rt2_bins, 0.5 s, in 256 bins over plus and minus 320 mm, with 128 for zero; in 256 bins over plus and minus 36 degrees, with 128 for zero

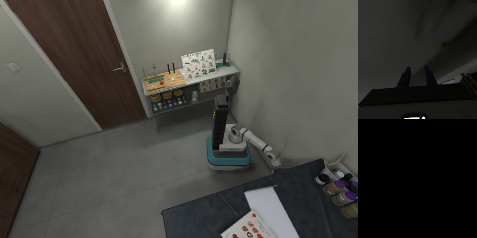R 363 -541 92, -21 -60 -77, 80 -56 22, 34. Base. Camera -355 -1097 2014, -13 66 -74, 99 7 -11

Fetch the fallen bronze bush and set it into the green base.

0 153 101 119 125 159 185 175 128 128 128
